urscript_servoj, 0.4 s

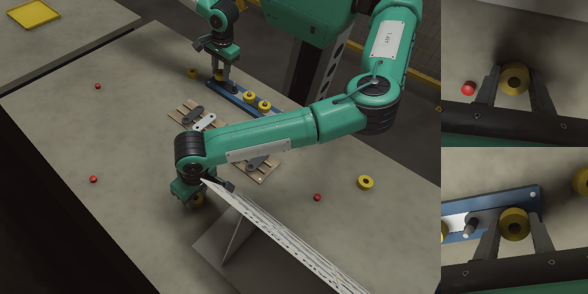R joints 99 33 -112 135 -97 73 -78, 370 -105 57, 1 -1 -100, 0 -100 1, 38. L joints 87 21 -102 61 -85 77 -50, 741 152 15, -1 -1 -100, 100 0 -1, 38. Torso joints 623. Base. Camera 987 446 742, -45 -40 -80, -68 73 2
servoj([1.7354, 0.5745, -1.9604, 2.3550, -1.7016, 1.2750, -1.3677]) # right
rq_move(168) # right
servoj([1.5193, 0.3591, -1.7869, 1.0658, -1.4894, 1.3419, -0.8648]) # left
rq_move(168) # left
set_torso([0.623])
set_base([0.000, 0.000, 0.0000])

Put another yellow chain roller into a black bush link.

servoj([1.6992, 0.5670, -1.9848, 2.3450, -1.7527, 1.2633, -1.3569]) # right
rq_move(189) # right
servoj([1.5960, 0.3887, -1.7599, 1.1270, -1.4631, 1.4177, -0.8436]) # left
rq_move(190) # left
